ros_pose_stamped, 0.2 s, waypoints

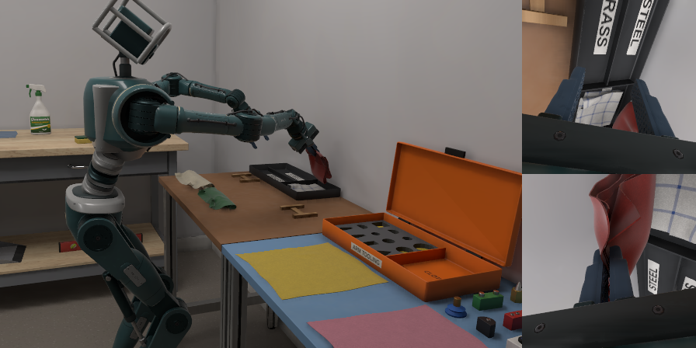R 737 1 162, 70 27 -66, -68 -2 -73, 4. L 596 214 174, 54 0 -84, 84 0 54, 51. Base. Camera -225 -1730 526, 38 90 -23, 92 -39 3
right_pose: {position: {x: 0.7375, y: 0.0015, z: 0.1623}, orientation: {x: -0.688, y: 0.598, z: -0.195, w: 0.362}}
right_gripper: {position: 0.0042}
left_pose: {position: {x: 0.5960, y: 0.2137, z: 0.1738}, orientation: {x: 0.679, y: 0.679, z: 0.198, w: 0.198}}
left_gripper: {position: 0.0508}
base: {forward: 0.0000, left: 0.0000, turn_left: 0.000}

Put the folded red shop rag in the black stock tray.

right_pose: {position: {x: 0.7481, y: 0.0016, z: 0.1535}, orientation: {x: -0.687, y: 0.594, z: -0.203, w: 0.366}}
right_gripper: {position: 0.0027}
left_pose: {position: {x: 0.5955, y: 0.2129, z: 0.1739}, orientation: {x: 0.680, y: 0.677, z: 0.198, w: 0.201}}
base: {forward: 0.0005, left: 0.0000, turn_left: 0.000}
